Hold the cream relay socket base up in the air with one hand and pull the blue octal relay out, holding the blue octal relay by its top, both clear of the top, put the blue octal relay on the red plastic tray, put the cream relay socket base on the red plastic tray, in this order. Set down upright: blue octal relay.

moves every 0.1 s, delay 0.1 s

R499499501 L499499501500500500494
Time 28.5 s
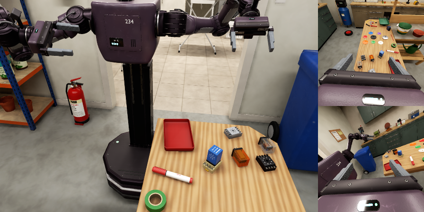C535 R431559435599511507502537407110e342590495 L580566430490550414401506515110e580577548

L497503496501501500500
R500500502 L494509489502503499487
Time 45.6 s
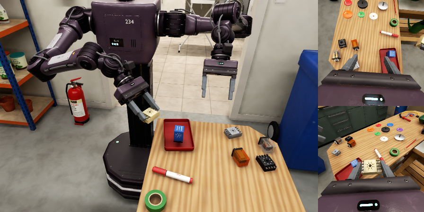C535 R497609398562556446435499424056e383595457 L551602411491582443401500516080e594568510

R533497535500507500500
R533502534500507499500
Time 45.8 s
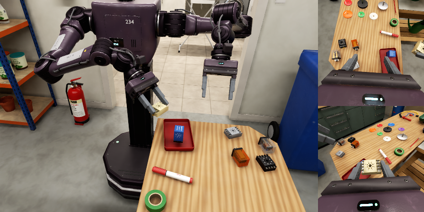C535 R505608406560556443431500427056e390596456 L551602411491582443401500516080e594568510

R531511533500507499500
R527522529500507500500
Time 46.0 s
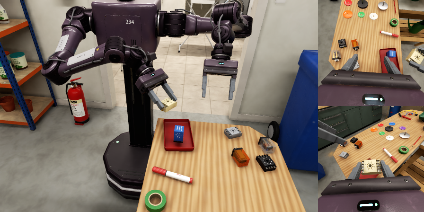C535 R512609413557556440427500431056e398597454 L551602411491582443401500516080e594568509

R521533523500507500500
R513541516500507500500
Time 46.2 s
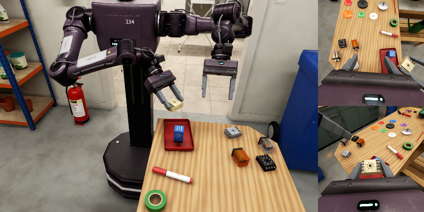C535 R518615419553556437423500436056e404599455 L551602411491582443401500516080e594568509

R506545509500506500500
R502543504499505499500
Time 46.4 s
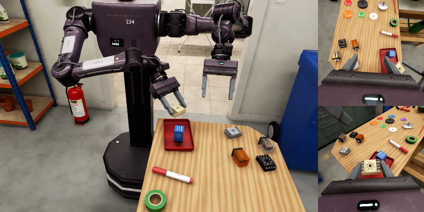C535 R521625422549557434420500440056e406599455 L551602411491582443401500516080e594568509

R499538501499504499500
R498527501500502500500
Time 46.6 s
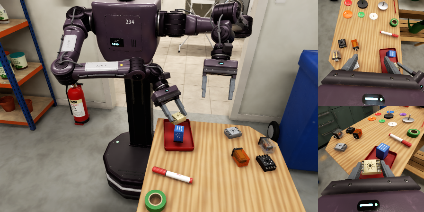C535 R521635422547556432418500443056e407597454 L551602411491582443401500516080e594568509

R498518502
R499512501
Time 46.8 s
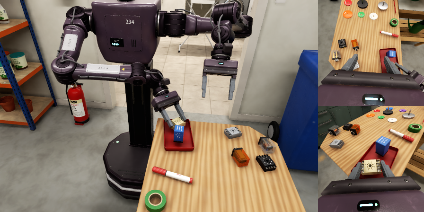C535 R521641422546556431417500444056e407595453 L551602411491582443401500516080e594568509

R499507501
R499503502
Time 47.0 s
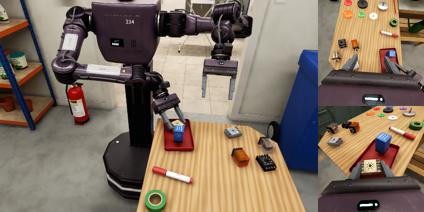C535 R521643422546556431417500444056e408595453 L551602411491582443401500516080e594568509

hold
hold
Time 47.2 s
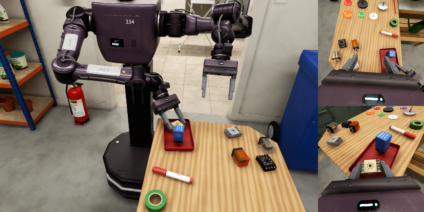C535 R521644422546556431417500444056e408594452 L551602411491582443401500516080e594568509

R500499501500500500510
hold
hold
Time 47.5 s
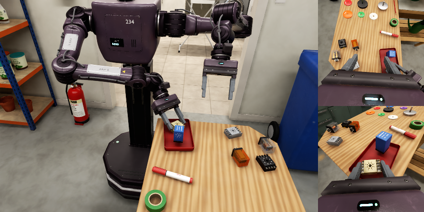C535 R521644422546556431417500444056e408594452 L551602411491582443401500516080e594568509

hold
R498498502
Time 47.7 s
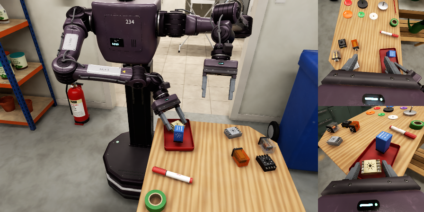C535 R521644422546556431417500444066e408594453 L551602411491582443401500516080e594568509

R496492505
R493483510
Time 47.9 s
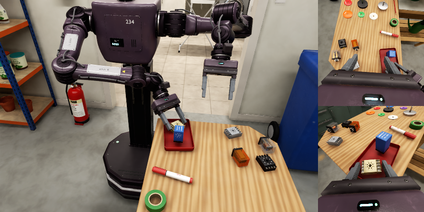C535 R521643422546556431417500444066e408595453 L551602411491582443401500516080e594568509

R490474516
R487468519500500500510
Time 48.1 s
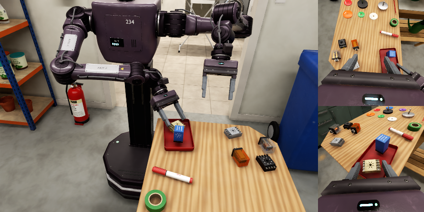C535 R519639425546556431417500444066e406595453 L551602411491582443401500516080e594568509

R486464520
R486464520500500500519
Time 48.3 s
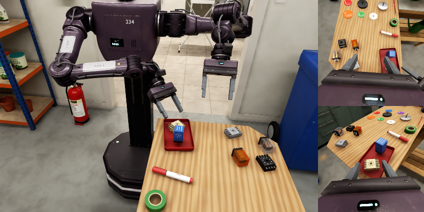C535 R516631429546556432417500444066e404599455 L551602411491582443401500516080e594568509

R489469517
R491476512
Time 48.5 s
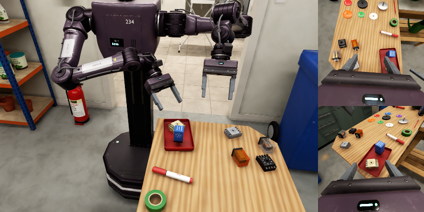C535 R513622434547556432418500443085e404610462 L551602411491582443401500516080e594568509

R495487507
R498495503
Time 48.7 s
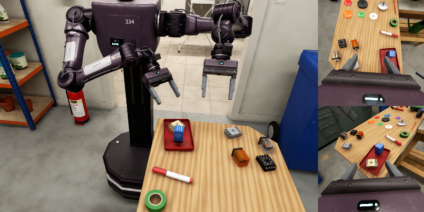C535 R512619436547556432417500444085e405613464 L551602411491582443401500516080e594568509

hold
hold
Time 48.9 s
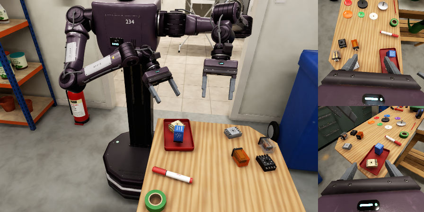C535 R512619436547556432417500444085e406615466 L551602411491582443401500516080e594568509

hold
hold
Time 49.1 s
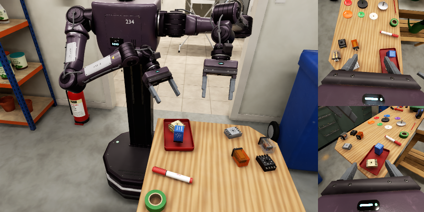C535 R512619436546556432417500444085e406615466 L551602411491582443401500516080e594568509

hold
hold
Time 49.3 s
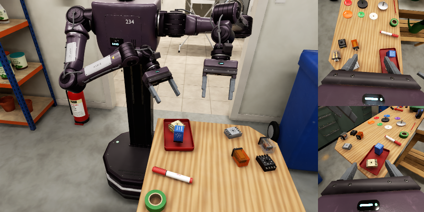C535 R512619436546556432417500444085e406615466 L551602411491582443401500516080e594568509

hold
hold
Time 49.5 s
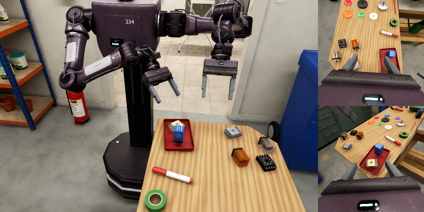C535 R512619436546556432417500444085e406615466 L551602411491582443401500516080e594568509

hold
hold
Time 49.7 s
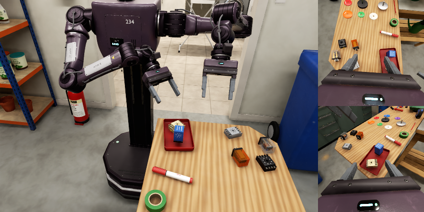C535 R512619436546556432417500444085e406615466 L551602411491582443401500516080e594568509

done
